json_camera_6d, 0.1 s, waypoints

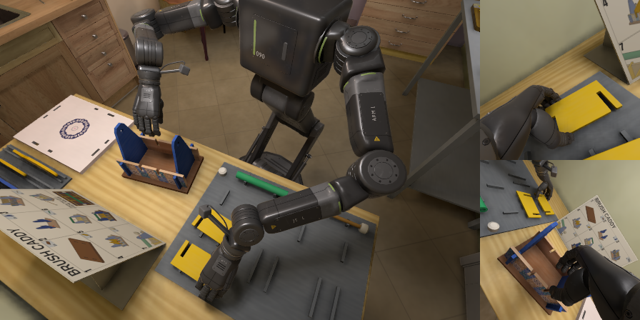R -271 -111 753, -11 54 84, -5 84 -54, 37, tips 15 21 124, 21 73 125, 5 72 126, -12 73 121, -27 75 109. L -79 309 628, -16 49 86, 50 -71 50, 69, tips 17 -7 125, 21 -91 125, 4 -91 125, -13 -91 122, -27 -88 109. Base. Camera 720, -1 -57 -82
{"right": {"position": [-0.271, -0.111, 0.753], "rotation": [0.992, 0.105, 0.067, -0.052, 0.837, -0.545], "gripper": 0.037, "thumb": [0.015, 0.021, 0.124], "index": [0.021, 0.073, 0.125], "middle": [0.005, 0.072, 0.126], "ring": [-0.012, 0.073, 0.121], "little": [-0.027, 0.075, 0.109]}, "left": {"position": [-0.079, 0.309, 0.628], "rotation": [-0.855, -0.501, 0.134, 0.495, -0.711, 0.499], "gripper": 0.069, "thumb": [0.017, -0.007, 0.125], "index": [0.021, -0.091, 0.125], "middle": [0.004, -0.091, 0.125], "ring": [-0.013, -0.091, 0.122], "little": [-0.027, -0.088, 0.109]}, "base": [0.000, 0.000, 0.000]}

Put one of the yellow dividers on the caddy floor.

{"right": {"position": [-0.271, -0.111, 0.753], "rotation": [0.992, 0.106, 0.064, -0.054, 0.837, -0.544], "gripper": 0.037, "thumb": [0.015, 0.021, 0.124], "index": [0.021, 0.073, 0.125], "middle": [0.005, 0.072, 0.125], "ring": [-0.012, 0.073, 0.121], "little": [-0.027, 0.075, 0.109]}, "left": {"position": [-0.079, 0.305, 0.622], "rotation": [-0.855, -0.501, 0.133, 0.495, -0.711, 0.499], "gripper": 0.054, "thumb": [0.018, -0.053, 0.113], "index": [0.021, -0.065, 0.123], "middle": [0.004, -0.078, 0.124], "ring": [-0.012, -0.085, 0.122], "little": [-0.027, -0.088, 0.109]}, "base": [0.000, 0.000, 0.000]}
